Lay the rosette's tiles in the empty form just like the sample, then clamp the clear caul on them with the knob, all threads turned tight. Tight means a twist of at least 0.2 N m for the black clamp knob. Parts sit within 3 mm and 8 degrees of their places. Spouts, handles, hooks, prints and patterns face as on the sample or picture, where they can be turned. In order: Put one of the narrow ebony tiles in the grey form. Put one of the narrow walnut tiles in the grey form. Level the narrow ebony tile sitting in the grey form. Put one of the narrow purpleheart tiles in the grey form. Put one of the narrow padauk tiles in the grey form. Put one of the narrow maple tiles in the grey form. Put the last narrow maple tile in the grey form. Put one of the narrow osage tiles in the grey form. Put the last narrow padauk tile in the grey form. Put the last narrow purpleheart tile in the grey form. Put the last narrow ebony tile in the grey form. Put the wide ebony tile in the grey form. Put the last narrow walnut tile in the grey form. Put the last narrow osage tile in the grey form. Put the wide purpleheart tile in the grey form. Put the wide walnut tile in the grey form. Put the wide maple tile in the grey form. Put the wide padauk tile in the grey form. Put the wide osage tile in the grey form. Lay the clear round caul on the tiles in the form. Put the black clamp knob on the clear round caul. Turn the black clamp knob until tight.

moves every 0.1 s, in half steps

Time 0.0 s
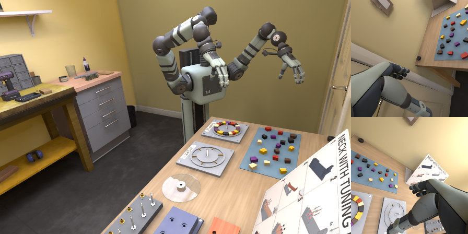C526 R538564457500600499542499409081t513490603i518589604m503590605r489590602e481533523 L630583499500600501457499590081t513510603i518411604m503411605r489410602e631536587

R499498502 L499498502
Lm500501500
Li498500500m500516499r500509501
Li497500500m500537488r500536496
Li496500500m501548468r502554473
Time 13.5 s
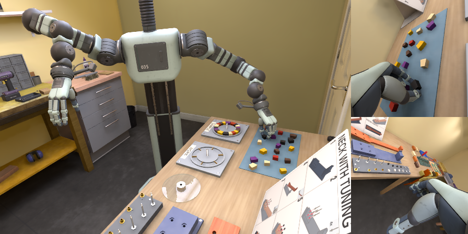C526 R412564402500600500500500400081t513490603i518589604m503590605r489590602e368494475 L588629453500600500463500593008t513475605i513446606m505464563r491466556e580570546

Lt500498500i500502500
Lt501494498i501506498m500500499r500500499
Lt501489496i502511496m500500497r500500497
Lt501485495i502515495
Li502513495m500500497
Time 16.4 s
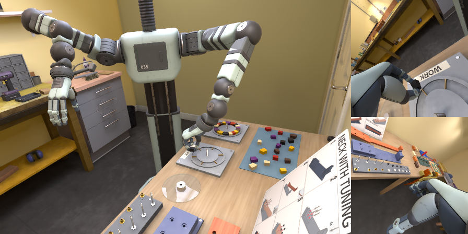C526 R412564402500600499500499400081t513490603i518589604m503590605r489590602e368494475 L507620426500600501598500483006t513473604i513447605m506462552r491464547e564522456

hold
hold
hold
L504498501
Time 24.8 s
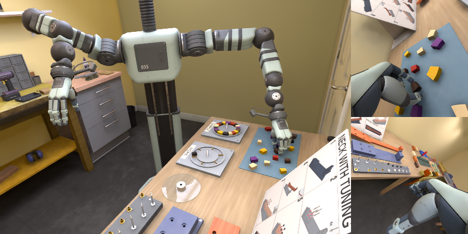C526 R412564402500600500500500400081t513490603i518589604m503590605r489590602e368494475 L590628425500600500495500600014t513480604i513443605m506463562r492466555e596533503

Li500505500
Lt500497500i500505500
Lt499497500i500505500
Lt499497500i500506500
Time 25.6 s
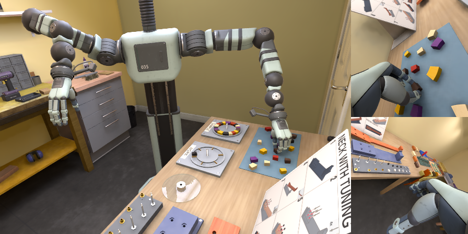C526 R412564402500600500500500400081t513490603i518589604m503590605r489590602e368494475 L590628425500600500495500600007t513476604i513450605m506463560r492466554e596533503

L497480501m500500497
L488466504i502513495m500500497r500500498
L453462511498494499500r500500498
L418468519500488500500t501486496m500500497r500500498
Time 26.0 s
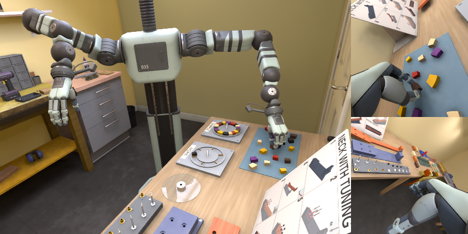C526 R412564402500600500500500400081t513490603i518589604m503590605r489590602e368494475 L583623426500600500492500600007t513476604i513450605m506463557r492466551e596536509

L398476522500486500500
L392482522500486500500m500500498r500499498
L390488521502486501500m500500498
L390490521502486501500e473444394
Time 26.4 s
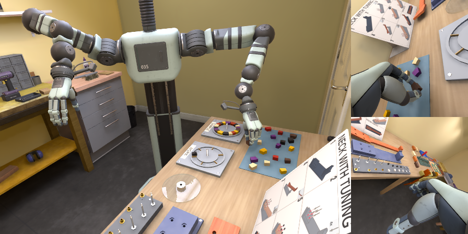C526 R412564402500600500500500400081t513490603i518589604m503590605r489590602e368494475 L561619430500600500482500598007t513476604i513450605m506463555r491465549e595530501

L390494521502488501500t502485496m500500498r500499498e455450379
L389496523499488502500
L398498522499488502500e412470357
L408500519501488503500e390482359
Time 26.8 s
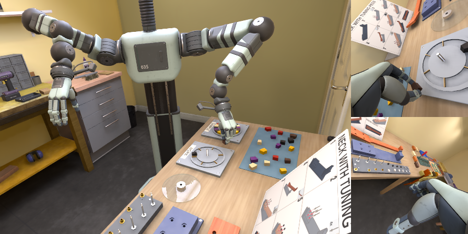C526 R412563402500600499500499400081t513490603i518589604m503590605r489590602e368494475 L539619435500600500474500597007t513476604i513450605m506463553r491464547e582521474

L410502518501488503500e361492363
L410504518499488502500e335504375
L415506518500488500500
L433508514e360510440
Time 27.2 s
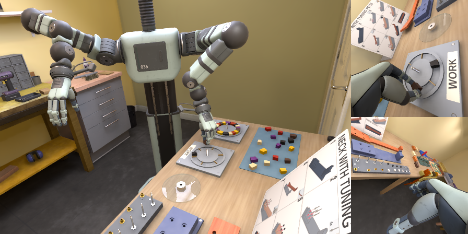C526 R412564402500600500500500400081t513490603i518589604m503590605r489590602e368494475 L521620437499600501467499594007t513476604i513450605m506463553r491464547e551521448

L458508510e402502470
L483504506e447498489
L499500504499498502500e484496498
Le502500501
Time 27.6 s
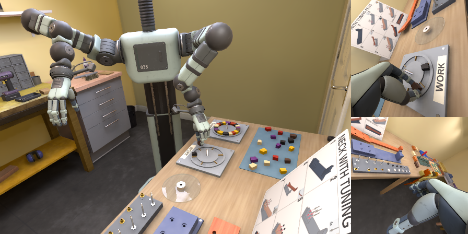C526 R412564402500600499500499400081t513490603i518589604m503590605r489590602e368494475 L517621438499600500466500594007t513476604i513450605m506463553r491464547e537521444

hold
hold
hold
L501500503
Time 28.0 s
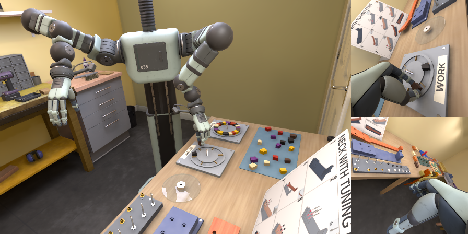C526 R412564402500600500500500400081t513490603i518589604m503590605r489590602e368494475 L517621438499600500466500594007t513476604i513450605m506463553r491464547e537520444

L503500503
hold
hold
hold
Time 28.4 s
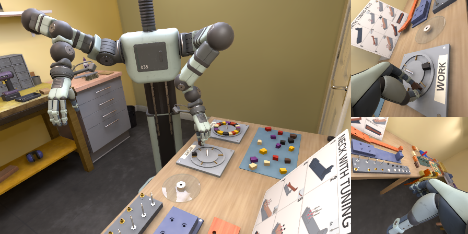C526 R412564402500600500500500400081t513490603i518589604m503590605r489590602e368494475 L517621438499600500466499594007t513476604i513450605m506463553r491464547e538520444

L503508499506504502500
L507516494514510503500
L509518493515508506500
L506514496514504507500
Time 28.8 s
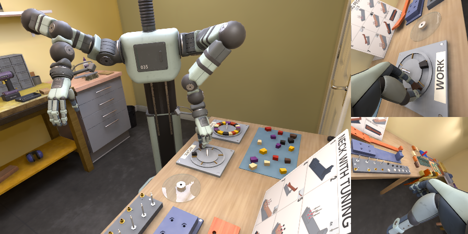C526 R412564402500600500500500400081t513490603i518589604m503590605r489590602e368494475 L518624437496600509470490595007t513476604i513450605m506463553r491464547e548521448

L502508494
L498502493502500501500
L498502499491500497500
L496504505481500493500e458524480
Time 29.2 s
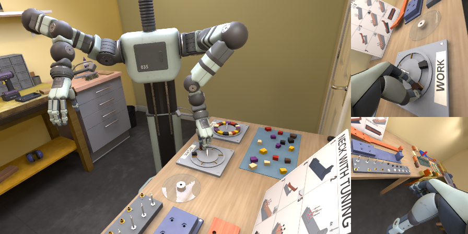C526 R412564402500600499500499400081t513490603i518589604m503590605r489590602e368494475 L518625436497600507470492595007t513476605i513450605m506463553r491464547e550521448

L496504505481500493500
L496504505489500496500i502512496m500499499
L499504504494500498500
hold
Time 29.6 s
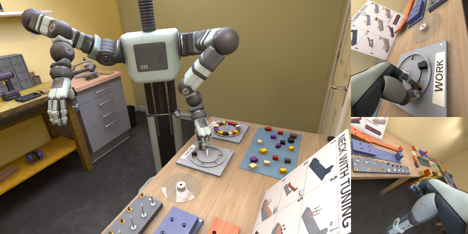C526 R412564402500600499500499400081t513490603i518589604m503590605r489590602e368494475 L518626436500600500470500596007t513476604i513450605m506462552r491464547e542525445

hold
L501500503
hold
hold
